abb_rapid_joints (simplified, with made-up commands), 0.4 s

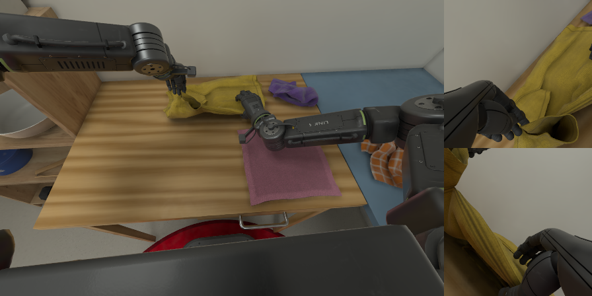R joints 80 48 -114 116 -24 -59 113, 572 -119 822, 66 17 -74, 71 17 68, 44, tips 13 11 105, 18 68 105, 4 67 106, -10 68 102, -23 69 92. L joints 113 31 -115 105 69 -57 74, 564 72 912, 0 -1 -100, -99 16 0, 0, tips 11 -54 97, 18 -36 103, 3 -35 102, -11 -38 103, -23 -40 92. Torso joints 605. Base. Head -6 57. Camera 123 -7 1265, 54 -5 -84, -10 -100 0
T_ROB_R: MoveAbsJ [80.3,47.9,-114.2,115.9,-24.2,-58.7,113.0], v10, fine, tool0;
T_ROB_R: g_MoveTo 43.8;
T_ROB_R: Set_thumb [12.7,11.0,104.8];
T_ROB_R: Set_index [17.7,67.5,105.4];
T_ROB_R: Set_middle [3.6,67.3,105.5];
T_ROB_R: Set_ring [-10.2,68.0,102.3];
T_ROB_R: Set_little [-23.5,69.4,91.7];
T_ROB_L: MoveAbsJ [113.2,31.4,-115.4,104.7,69.1,-56.9,73.7], v10, fine, tool0;
T_ROB_L: g_MoveTo 0.0;
T_ROB_L: Set_thumb [10.7,-53.8,97.2];
T_ROB_L: Set_index [17.7,-36.3,103.2];
T_ROB_L: Set_middle [3.4,-35.0,102.1];
T_ROB_L: Set_ring [-10.7,-37.8,102.5];
T_ROB_L: Set_little [-22.7,-40.2,92.0];
Set_torso [604.7];
Set_base [0.0,0.0,0.0];
Set_head [-5.7,57.3];

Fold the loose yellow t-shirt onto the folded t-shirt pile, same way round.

T_ROB_R: MoveAbsJ [80.6,50.1,-114.1,116.3,-24.8,-57.0,113.2], v30, fine, tool0;
T_ROB_R: g_MoveTo 44.1;
T_ROB_R: Set_thumb [12.8,10.8,104.8];
T_ROB_R: Set_index [17.7,68.0,105.4];
T_ROB_R: Set_ring [-10.2,68.2,102.3];
T_ROB_R: Set_little [-23.4,69.6,91.7];
T_ROB_L: Set_thumb [16.9,-71.8,84.1];
T_ROB_L: Set_index [14.9,-19.9,93.1];
T_ROB_L: Set_middle [4.7,-30.3,99.3];
T_ROB_L: Set_ring [-10.7,-38.3,102.5];
T_ROB_L: Set_little [-22.6,-40.2,92.0];
Set_base [0.1,0.0,0.0];
Set_head [-5.7,57.2];
